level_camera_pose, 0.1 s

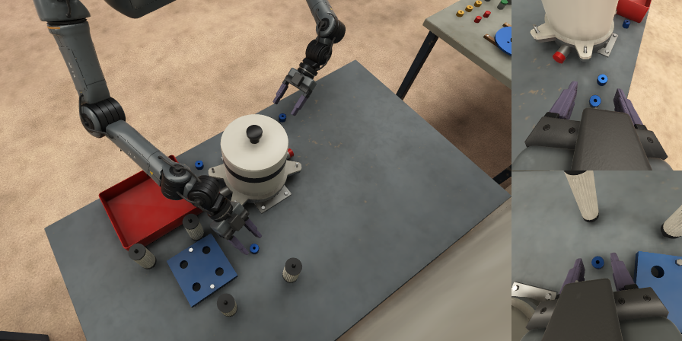R -24 936 277, 56 71 -43, -61 0 -80, 50. L 97 918 756, -52 61 -60, -76 0 66, 70. Base. Camera 994, -1 88 48, 100 1 0
R494734319556571457439500420050 L524730439448561440424500566070 B500500500

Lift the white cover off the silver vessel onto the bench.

R490727318554571455436500423050 L522720432448558437423500563070
